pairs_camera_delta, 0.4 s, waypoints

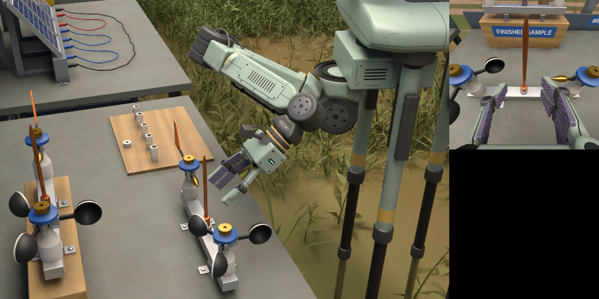R -2 86 1265, -73 67 13, -31 -49 81, 63. Base. Camera 859, -1 -86 -51

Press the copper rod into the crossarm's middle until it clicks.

position x=+30 y=-43 z=-15 rotation rx=+0.3 ry=+0.1 rz=-0.1 grip=+17 | base forward=+0 left=+0 turn_left=+0.0
